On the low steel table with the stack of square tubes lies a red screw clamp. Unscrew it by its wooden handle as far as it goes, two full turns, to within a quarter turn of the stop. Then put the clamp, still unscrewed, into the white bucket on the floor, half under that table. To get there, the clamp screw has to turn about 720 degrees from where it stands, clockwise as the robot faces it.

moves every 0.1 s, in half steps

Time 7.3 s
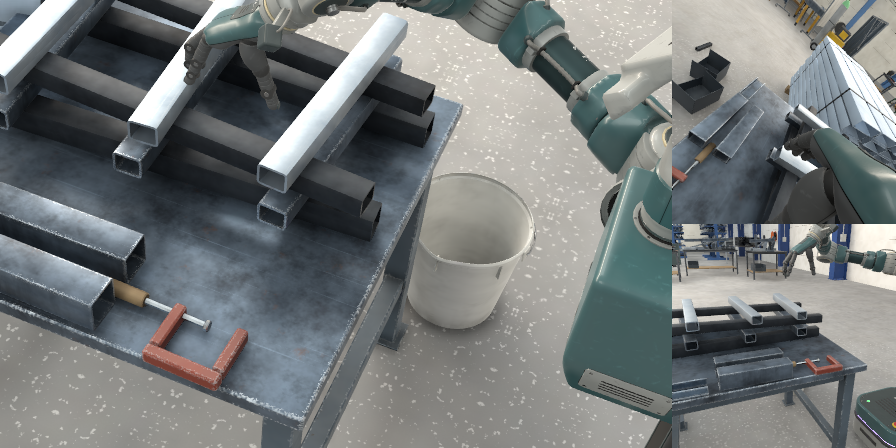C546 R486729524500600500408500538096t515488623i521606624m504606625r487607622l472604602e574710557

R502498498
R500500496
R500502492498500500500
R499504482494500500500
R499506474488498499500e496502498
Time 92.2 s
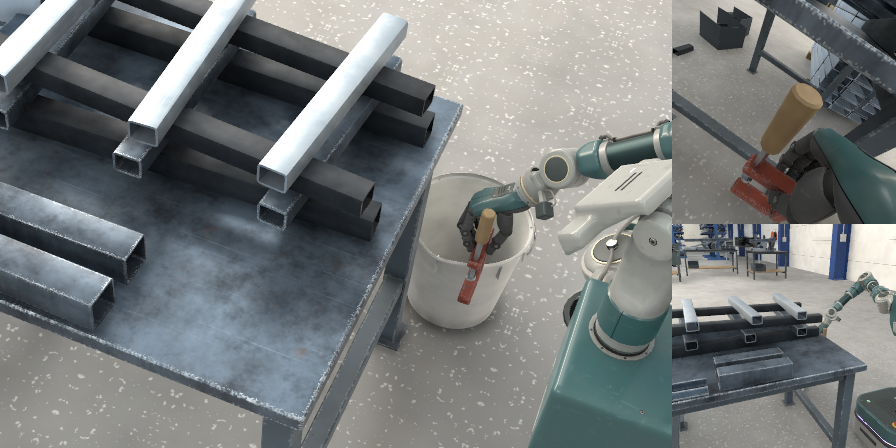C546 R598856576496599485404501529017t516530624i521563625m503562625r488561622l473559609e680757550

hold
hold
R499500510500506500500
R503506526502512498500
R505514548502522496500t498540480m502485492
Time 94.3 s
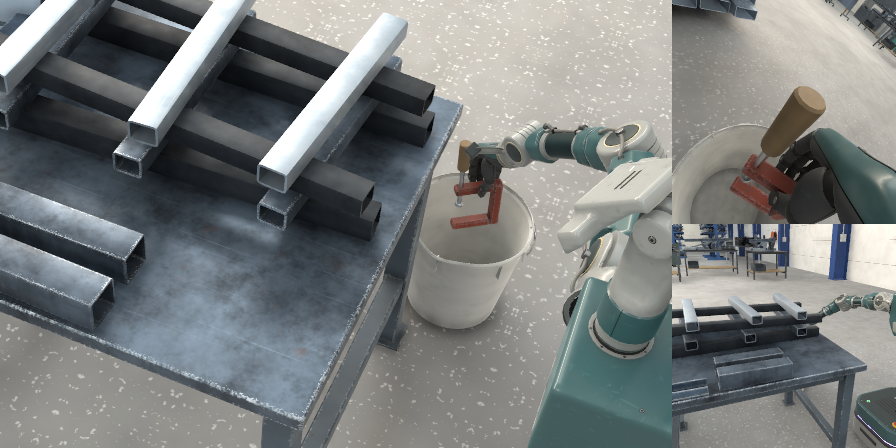C546 R610891650496600492477507597017t515529624i521562625m504562625r488561622l473560609e647793568

hold
Rl501500500
hold
hold
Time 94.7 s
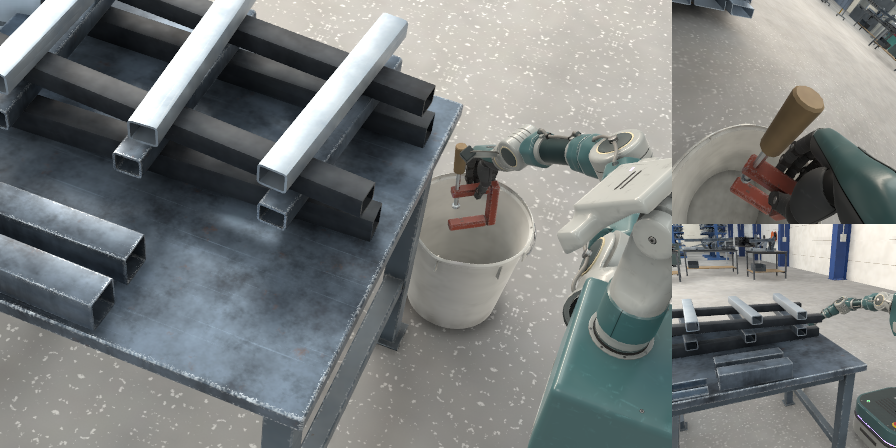C546 R609892651496600493478506597017t515529624i522562625m504562625r488561622l474560609e646795568

hold
hold
R500492496
Rl499500500
hold
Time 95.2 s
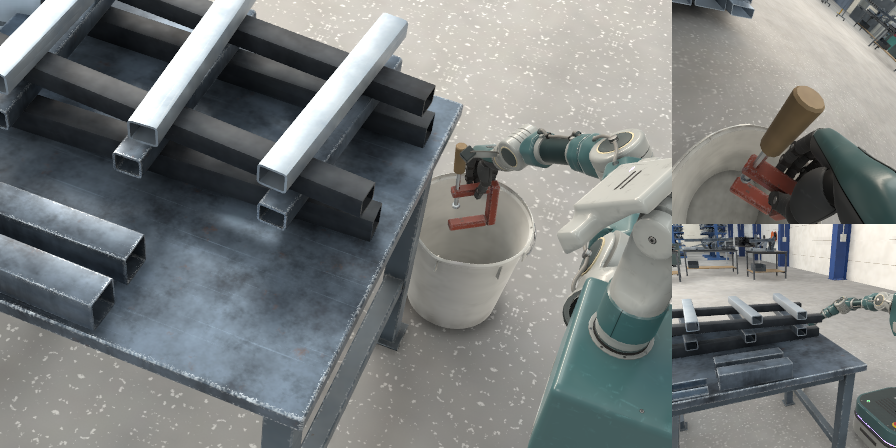C546 R609892650496600493478506597017t515529624i522562625m504562625r488561622l474561609e646795568

hold
hold
R500500498t500540480l500498500e498512500
R500510498e498522500
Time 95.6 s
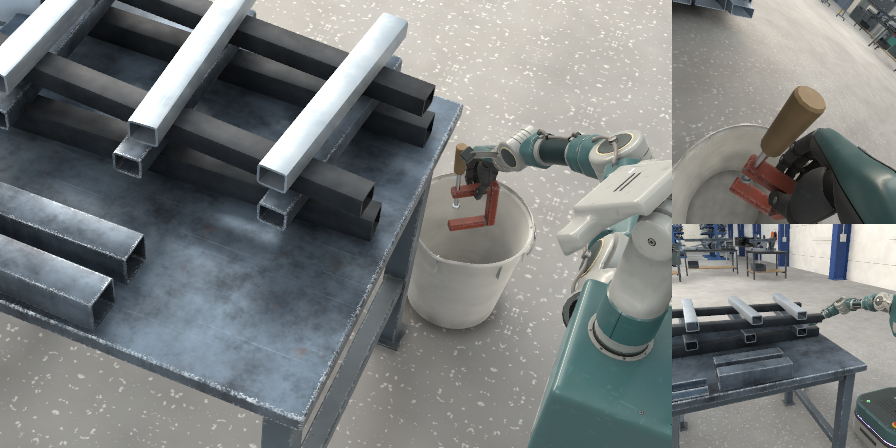C546 R610893651496600493478506597017t515530624i522562625m504562625r488561622l473561609e646795568

R500522496e498532500
R500530496e498542498
R498540496e494552498
R500542498e494554498
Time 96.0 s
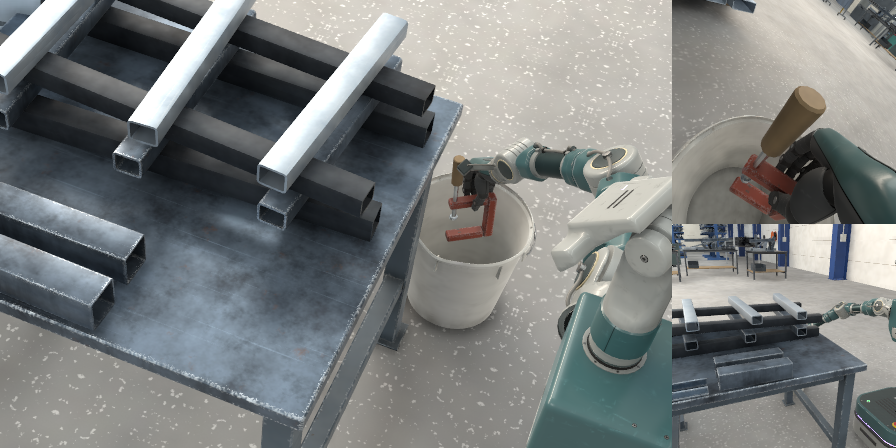C546 R609902650496600493478506597017t515530624i522562625m504562625r488561622l473560609e645803568

R498540498e496550500
R500538498e498550500
R500536498e498548500
R500536498e498546500
